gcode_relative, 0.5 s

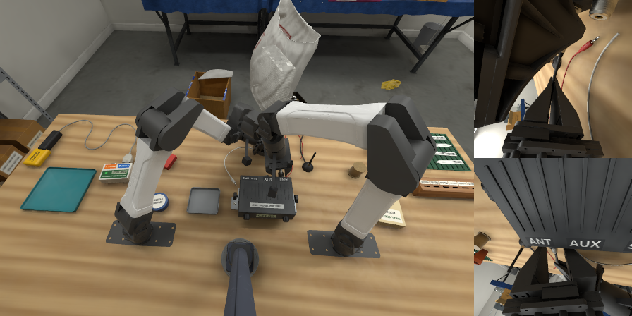R 252 -122 54, 18 -27 -95, 0 96 -27, 28. L 330 -124 54, -16 -94 -29, -3 29 -96, 4. Camera -88 4 634, 57 3 -82, 5 -100 0

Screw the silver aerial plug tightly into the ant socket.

T1 G91 G1 X0.4 Y-1.2 Z0.2 A34.0 B2.9 C0.5 S28.0
T2 G91 G1 X0.0 Y0.0 Z0.0 A0.0 B0.0 C0.0 S1.8
